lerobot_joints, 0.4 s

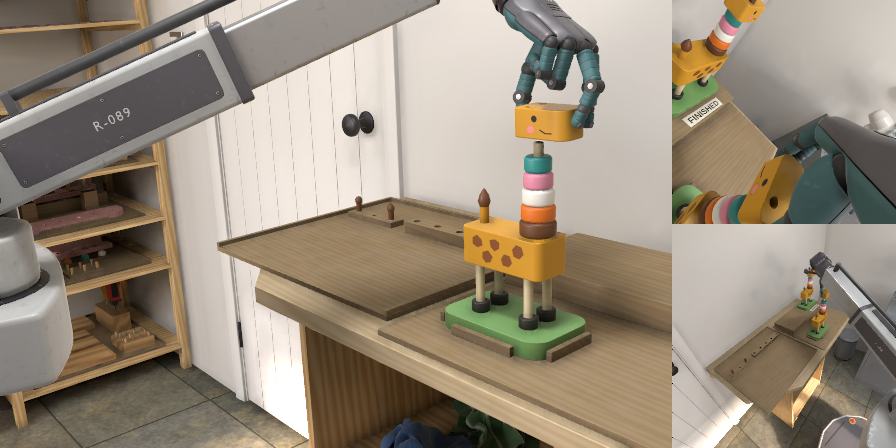R joints 14 110 227 -36 -97 50, 699 -274 302, -17 -3 -99, 23 -97 -1, 69, tips 15 1 123, 24 85 123, 6 85 123, -8 29 64, -17 31 56. Torso joints 623. Base. Camera 102 -1016 447, 37 89 -27, 91 -40 -6
{"j1.pos": 14.3, "j2.pos": 109.9, "j3.pos": 227.0, "j4.pos": -36.3, "j5.pos": -97.4, "j6.pos": 50.1, "grip.pos": 74, "thumb_x.pos": 14.8, "thumb_y.pos": 1.1, "thumb_z.pos": 123.1, "index_x.pos": 24.2, "index_y.pos": 84.7, "index_z.pos": 123.2, "middle_x.pos": 6.2, "middle_y.pos": 85.3, "middle_z.pos": 122.8, "ring_x.pos": -7.7, "ring_y.pos": 28.8, "ring_z.pos": 64.1, "little_x.pos": -17.1, "little_y.pos": 31.3, "little_z.pos": 56.3, "t1.pos": 622.6, "forward.pos": 0.0, "left.pos": 0.0, "turn_left.pos": 0.0}

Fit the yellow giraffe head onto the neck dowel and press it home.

{"j1.pos": 14.6, "j2.pos": 109.1, "j3.pos": 225.7, "j4.pos": -36.2, "j5.pos": -97.0, "j6.pos": 50.2, "grip.pos": 58, "thumb_x.pos": 17.0, "thumb_y.pos": 44.2, "thumb_z.pos": 115.1, "index_x.pos": 22.5, "index_y.pos": 65.4, "index_z.pos": 122.4, "middle_x.pos": 5.5, "middle_y.pos": 61.5, "middle_z.pos": 117.4, "ring_x.pos": -7.9, "ring_y.pos": 28.6, "ring_z.pos": 63.6, "little_x.pos": -16.5, "little_y.pos": 30.9, "little_z.pos": 57.4, "t1.pos": 622.6, "forward.pos": -0.1, "left.pos": -0.1, "turn_left.pos": 0.0}
